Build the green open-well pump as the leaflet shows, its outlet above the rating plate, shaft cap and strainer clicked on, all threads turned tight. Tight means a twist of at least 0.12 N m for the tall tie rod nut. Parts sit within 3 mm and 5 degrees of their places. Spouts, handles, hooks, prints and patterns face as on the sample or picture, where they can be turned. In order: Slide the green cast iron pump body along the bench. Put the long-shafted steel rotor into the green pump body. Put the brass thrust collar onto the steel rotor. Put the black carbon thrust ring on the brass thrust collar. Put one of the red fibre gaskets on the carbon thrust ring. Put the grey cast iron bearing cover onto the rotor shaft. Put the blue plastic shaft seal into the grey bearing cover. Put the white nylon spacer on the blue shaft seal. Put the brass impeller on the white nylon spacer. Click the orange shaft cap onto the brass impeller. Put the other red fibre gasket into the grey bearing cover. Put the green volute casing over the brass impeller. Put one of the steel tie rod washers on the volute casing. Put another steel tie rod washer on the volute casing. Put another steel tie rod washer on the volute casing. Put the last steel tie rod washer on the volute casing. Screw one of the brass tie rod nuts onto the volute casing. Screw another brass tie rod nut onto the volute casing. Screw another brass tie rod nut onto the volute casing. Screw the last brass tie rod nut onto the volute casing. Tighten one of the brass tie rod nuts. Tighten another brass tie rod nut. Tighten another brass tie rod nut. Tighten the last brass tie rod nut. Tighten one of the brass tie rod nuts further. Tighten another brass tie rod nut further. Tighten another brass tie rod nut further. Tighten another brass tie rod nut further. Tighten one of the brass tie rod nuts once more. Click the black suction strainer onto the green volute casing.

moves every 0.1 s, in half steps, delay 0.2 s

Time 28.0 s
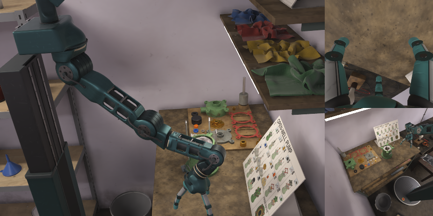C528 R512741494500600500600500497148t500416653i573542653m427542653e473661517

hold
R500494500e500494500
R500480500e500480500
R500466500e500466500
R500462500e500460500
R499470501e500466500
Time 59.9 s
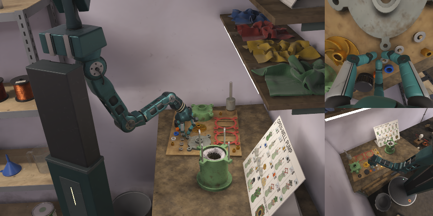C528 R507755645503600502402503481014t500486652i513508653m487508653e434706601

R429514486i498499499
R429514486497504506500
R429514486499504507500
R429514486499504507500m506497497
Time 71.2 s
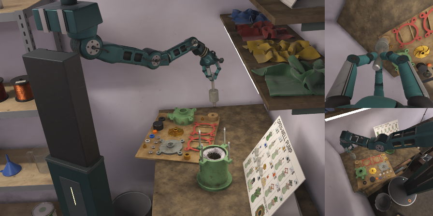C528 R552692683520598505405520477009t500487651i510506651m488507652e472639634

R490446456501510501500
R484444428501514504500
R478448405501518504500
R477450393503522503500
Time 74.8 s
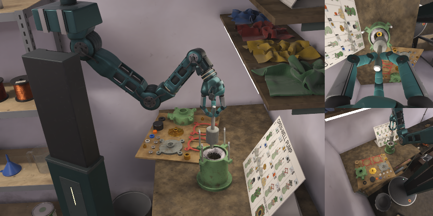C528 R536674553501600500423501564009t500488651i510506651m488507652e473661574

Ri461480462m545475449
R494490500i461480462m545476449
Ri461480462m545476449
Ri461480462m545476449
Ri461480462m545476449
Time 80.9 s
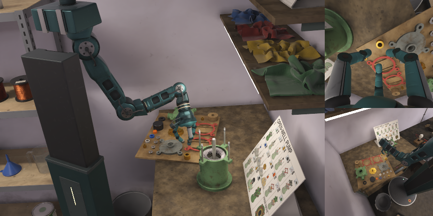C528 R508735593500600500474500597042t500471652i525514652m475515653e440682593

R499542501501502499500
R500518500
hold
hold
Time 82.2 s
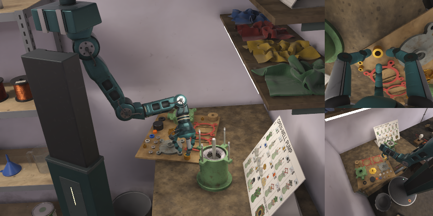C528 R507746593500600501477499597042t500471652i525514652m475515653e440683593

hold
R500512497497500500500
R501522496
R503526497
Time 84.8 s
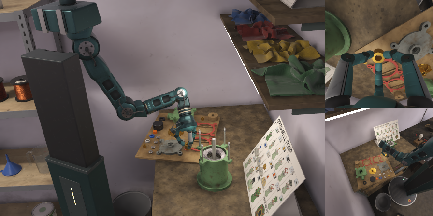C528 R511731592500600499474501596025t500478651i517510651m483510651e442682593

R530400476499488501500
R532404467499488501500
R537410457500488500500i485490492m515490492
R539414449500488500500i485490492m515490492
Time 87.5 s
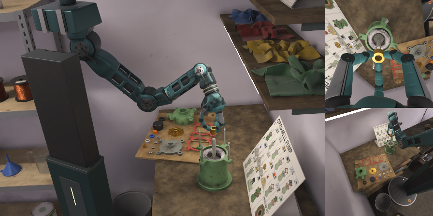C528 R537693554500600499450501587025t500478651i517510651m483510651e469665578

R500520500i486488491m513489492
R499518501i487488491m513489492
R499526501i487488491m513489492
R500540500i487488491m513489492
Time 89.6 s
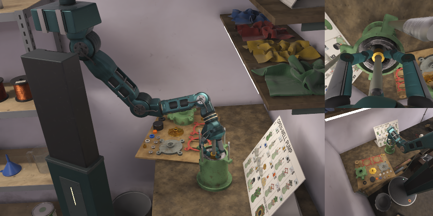C528 R536724554501600499450502587027t500476651i518511651m483510650e461672579

R499488501t500498500m496502501
R500470500i503502501m496503501
R501442499m496502501
R501418499t500499501i502501501m497502501
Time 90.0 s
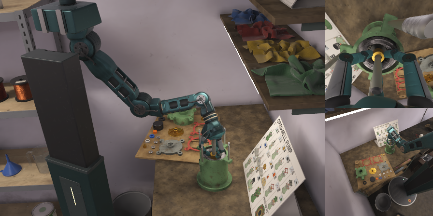C528 R536724554501600499450501587030t500474651i520511651m482511651e461672579

R500404500i502501501m497502501
R499402501t500499501i502501501
R496416507500496500500i502501501
R492438517500492503500t500499500
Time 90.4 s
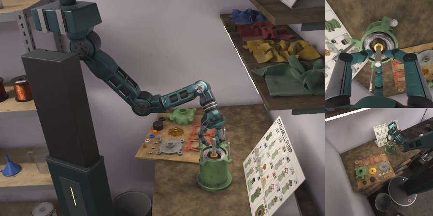C528 R536708554501600499450502587036t500473652i522513652m477513652e464670578

R482462544500482503500
R471480572500474500500
R459496592500466500500
R457504601501462501500
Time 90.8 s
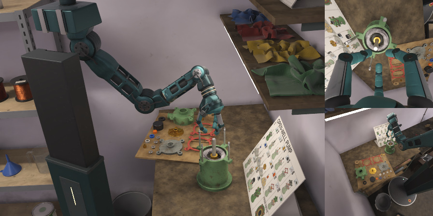C528 R534694558501600498445502583039t500472652i524514653m476514652e466668580

R454510603500462503500
R455512602501462501500
R457516601501462501500
R458518602501462501500
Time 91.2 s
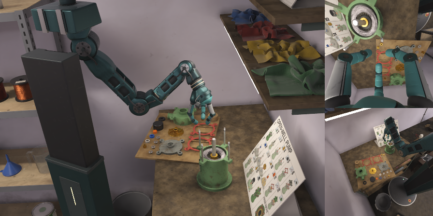C528 R525695578501600498425502566039t500472652i524514653m476514652e457675588

R457520603501462501500
R457522603501462501500
R457524603501460501500
R457526603501460501500
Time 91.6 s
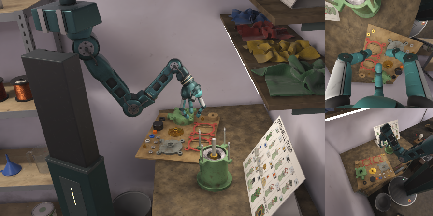C528 R516698600501600499410501543039t500472652i524514653m476514652e448679594

R457528601501462501500
R458528602501462501500
R458530602501462501500
R458532602503462500500
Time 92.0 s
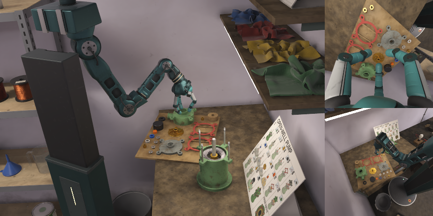C528 R506704621500600499401501516039t500472652i524514653m476514652e440682599

R457536601503462500500
R457538601501462501500
R461538599500464500500
R461540599503464500500
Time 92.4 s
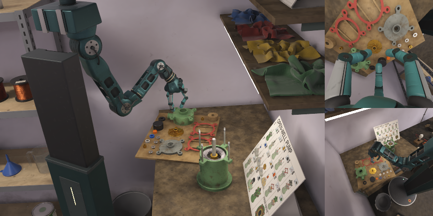C528 R497710643500600499401500488039t500472652i524514653m476514652e434683603

R461546599503464500500
R462550595503464500500
R464554593503464500500
R464558591503466500500
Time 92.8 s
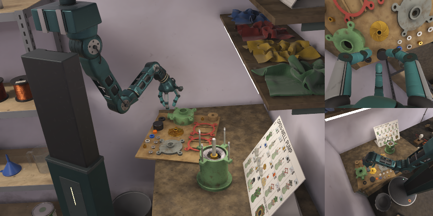C528 R488719663500600499407500462039t500472652i524514653m476514652e432682609

R468566586501468501500
R471574578501472501500
R479578561501478499500
R485578544501484499500
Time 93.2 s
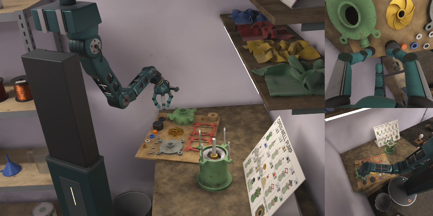C528 R480734684500600499421499438039t500472652i524514653m476514652e432678619

R492564523503492500500
R499544507503496500500
R503522500
R501508499
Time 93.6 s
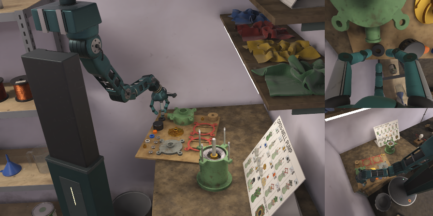C528 R476748692500600500428499431039t500472652i524514653m476514652e433675624

hold
hold
hold
hold
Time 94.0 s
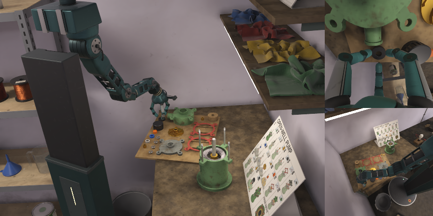C528 R477750692500600500428500431039t500472652i524514653m476514652e433675624

hold
R503504500500502500500t500494500i505503500m494503500
R503508500i506503500
R503512500
R501514501
R501516501
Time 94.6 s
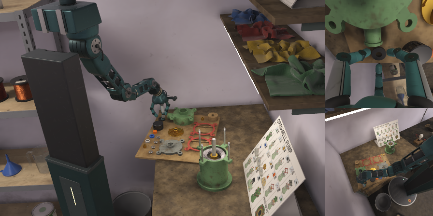C528 R477751692500600500427500431048t500467652i527516653m472516652e434675624

R500516500
R500514500
hold
R500504500
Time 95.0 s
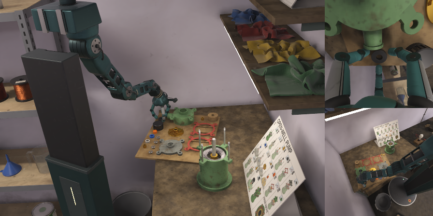C528 R477755692500600500427500431052t500466652i530517653m471517652e435674626

hold
hold
Rt500505500i496498500m504498500
Rt500509500
Rt500504500
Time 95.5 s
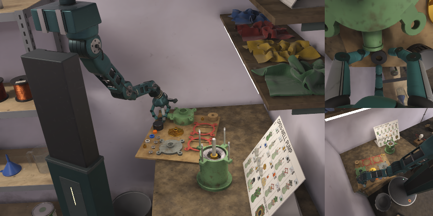C528 R477755692500600500427500431051t500466652i530517652m471517652e435674626

Rt500504500i496498500m504498500
Ri496498500
Rm504498500
Ri496498500
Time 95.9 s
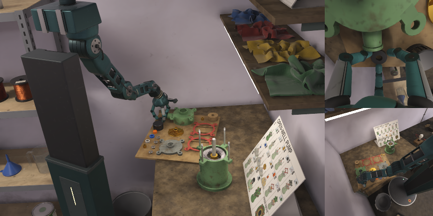C528 R477755692500600500427500431041t500473652i526515652m475515652e435674626

Rt500502499i497499499m502499499
Rt500506498i493496497m507496497
Rt500510496i489494495m511493495
R500496500i489494496
R499482499
R501458496500502500500t500508497
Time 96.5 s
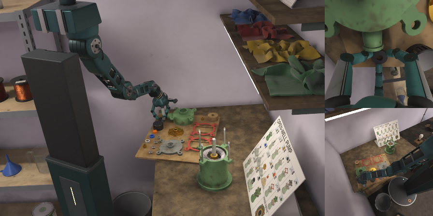C528 R477755692500600500427500431036t500475652i524514651m477513652e435674626

R501434487500504500500
R507418473500510500500
R513412456500516500500
R518412442500522500500
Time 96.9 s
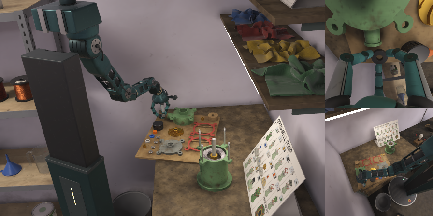C528 R477747691500600500426500432035t500476651i524514652m477513651e433676623

R524418431499526501500
R528428421499530501500
R532436414497532500500
R534442409497534500500
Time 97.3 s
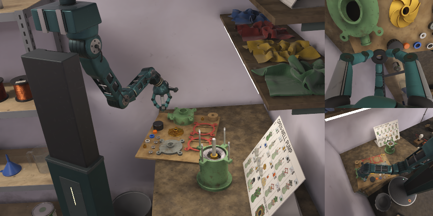C528 R481729680500600501417501444035t500476651i524514652m477513651e431680615

R535446408499534501500
R538452405499536501500
R539456404497536500500
R539460404497536500500
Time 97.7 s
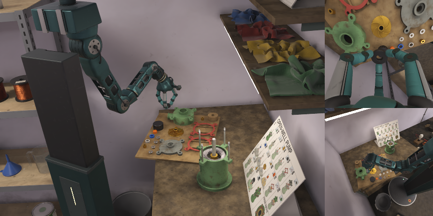C528 R488716662500600501407500464035t500476651i524514652m477513651e431682608

R542462404499536499500
R542464404500538500500
R543466402499538501500
R543468402499538501500
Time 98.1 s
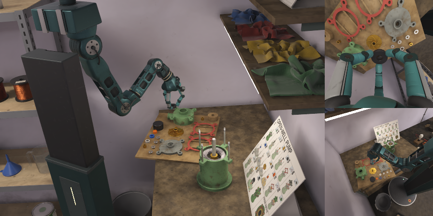C528 R497707639500600501400500493035t500476651i524514652m477513651e435683602

R543472402497538500500
R543474402499538499500
R545474401499536499500
R545476401499536499500
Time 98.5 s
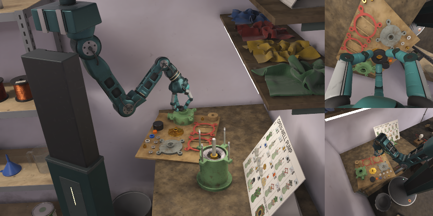C528 R505701621500600501402500517035t500476651i524514652m477513651e440682599

R543478402499536501500
R545478401499538501500
R545480401499538499500
R546482402499538499500
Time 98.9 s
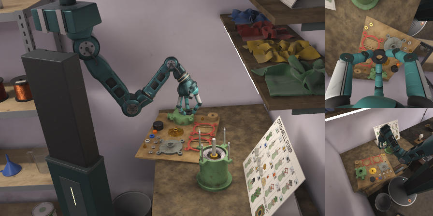C528 R515696601500600501410500543035t500476651i524514652m477513651e448679595

R546484402499538501500
R546486402500538500500
R546490402499536499500
R543496408499534499500
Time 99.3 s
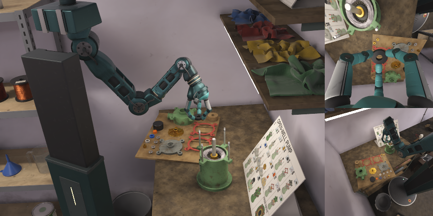C528 R525692580500600501425499566035t500476651i524514652m477513651e459674588

R541500416499532499500
R531510435499526499500
R520518460499516499500
R508518483
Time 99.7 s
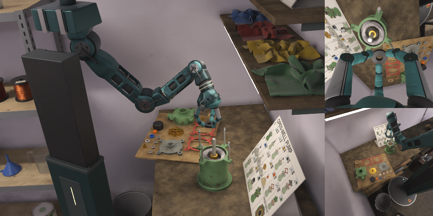C528 R534691561500600501444499583035t500476651i523514652m477513651e468667580

R501508496
R499502501
hold
hold
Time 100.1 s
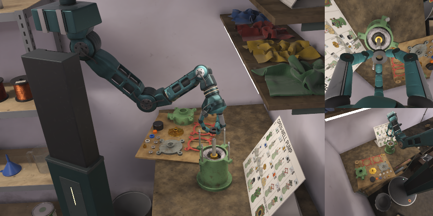C528 R537694555500600501450500587035t500476651i524514652m477513651e469665578

hold
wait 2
R499514493499502501500
R497528486500502503500
R499536487
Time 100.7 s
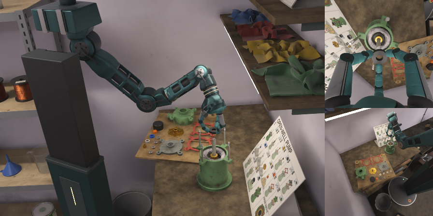C528 R537694555501600500450500587035t500476651i524514652m477513651e469666578

R500532494
R499524499i489493495
R499516501
R499518501
